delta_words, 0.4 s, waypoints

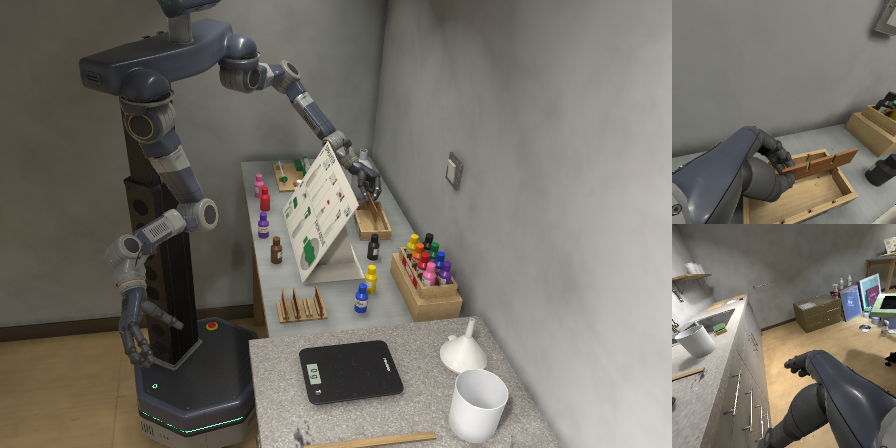R -327 926 928, 72 64 -25, -33 0 -94, 96, tips 15 -12 123, 21 106 124, 4 106 125, -13 107 122, -28 104 102. L 177 982 1711, 8 72 -69, -99 -1 -14, 1, tips 15 -38 124, 24 -53 125, 6 -54 125, -10 -41 59, -22 -40 54. Base. Camera 1067, 3 54 84, 100 -6 0

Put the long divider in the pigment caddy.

R right 0 tipaway 0t500500500 L right 2 up 3 away 1 tipaway 4 tipleft 2 close 1t500495498i500502499m500503498r500500500l501500499 B500500500
